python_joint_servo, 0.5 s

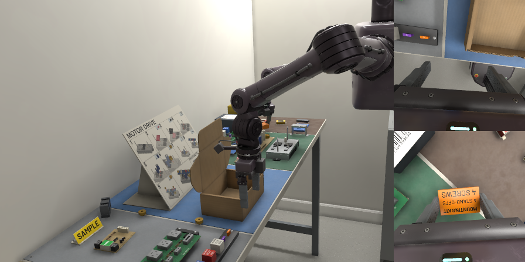R joints 69 50 -83 52 -61 -17 133, 608 -492 41, 22 -22 -95, -71 -71 0, 74. L joints -39 107 14 107 -61 5 116, 391 437 102, 0 0 -100, 0 -100 0, 110. Torso joints 844. Base. Camera 77 1441 616, 41 -87 -28, -91 -40 -8
right.servo_j([1.207, 0.875, -1.444, 0.910, -1.073, -0.305, 2.317])
right.gripper.move(0.074)
left.servo_j([-0.689, 1.872, 0.248, 1.859, -1.063, 0.095, 2.024])
left.gripper.move(0.110)
torso.move(0.844)
base.move(0.000, 0.000, 0.000)

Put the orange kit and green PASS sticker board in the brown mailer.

right.servo_j([1.386, 0.993, -1.406, 1.127, -1.304, -0.313, 2.333])
right.gripper.move(0.072)
left.servo_j([-0.692, 1.873, 0.249, 1.859, -1.061, 0.095, 2.024])
